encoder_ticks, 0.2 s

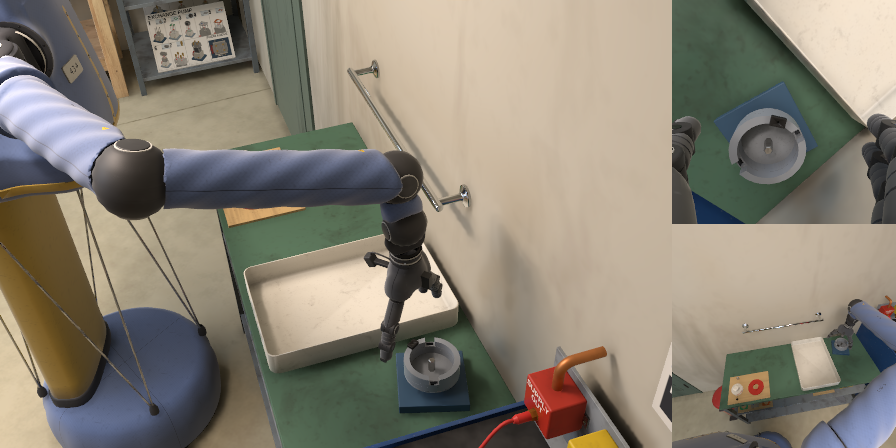R joints 100 53 -115 75 -72 14 56, 860 -557 157, 2 9 -100, 55 83 9, 152, tips 0 -92 176, 15 90 178, -15 91 178. Torso joints 728. Base. Camera 784 -1606 1281, -4 77 -64, 100 -1 -7
3185,2648,739,2896,1232,2206,2683,152,0,-92,176,15,90,178,-15,91,178,728,0,0,2048

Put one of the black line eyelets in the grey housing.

3181,2684,749,2923,1280,2208,2615,136,0,-79,176,15,77,178,-15,79,178,728,0,0,2048
